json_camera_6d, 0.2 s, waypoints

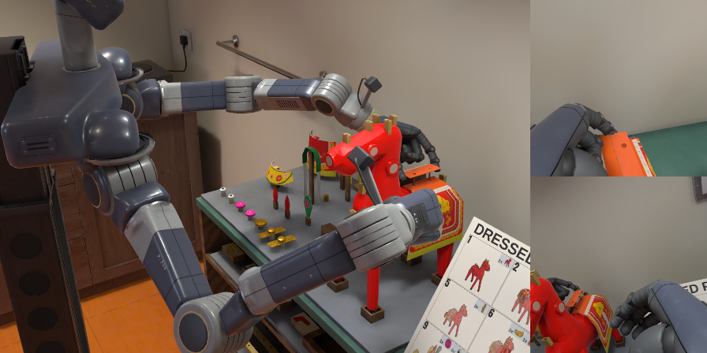R 208 51 1007, -13 9 99, 95 -26 15, 29, tips 15 25 124, 21 69 125, 4 69 125, -12 70 122, -28 72 109. L 314 -12 1291, 35 90 -26, -88 21 -43, 52, tips 16 -1 125, 15 -91 126, 6 -45 63, -10 -43 56, -22 -42 51. Base. Camera 832, -4 -90 -44
{"right": {"position": [0.208, 0.051, 1.007], "rotation": [-0.271, -0.961, 0.054, 0.953, -0.260, 0.153], "gripper": 0.029, "thumb": [0.015, 0.025, 0.124], "index": [0.021, 0.069, 0.125], "middle": [0.004, 0.069, 0.125], "ring": [-0.012, 0.070, 0.122], "little": [-0.028, 0.072, 0.109]}, "left": {"position": [0.314, -0.012, 1.291], "rotation": [0.335, -0.382, -0.861, -0.876, 0.211, -0.434], "gripper": 0.052, "thumb": [0.016, -0.001, 0.125], "index": [0.015, -0.091, 0.126], "middle": [0.006, -0.045, 0.063], "ring": [-0.010, -0.043, 0.056], "little": [-0.022, -0.042, 0.051]}, "base": [0.000, 0.000, 0.000]}

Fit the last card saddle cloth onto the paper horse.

{"right": {"position": [0.207, 0.051, 1.007], "rotation": [-0.272, -0.961, 0.054, 0.953, -0.261, 0.153], "gripper": 0.029, "thumb": [0.015, 0.025, 0.124], "index": [0.021, 0.070, 0.125], "middle": [0.004, 0.069, 0.125], "ring": [-0.012, 0.070, 0.122], "little": [-0.028, 0.072, 0.109]}, "left": {"position": [0.314, -0.009, 1.293], "rotation": [0.336, -0.382, -0.861, -0.874, 0.214, -0.436], "gripper": 0.037, "thumb": [0.016, -0.013, 0.126], "index": [0.015, -0.081, 0.127], "middle": [0.006, -0.045, 0.062], "ring": [-0.010, -0.043, 0.055], "little": [-0.022, -0.042, 0.051]}, "base": [0.000, 0.000, 0.000]}
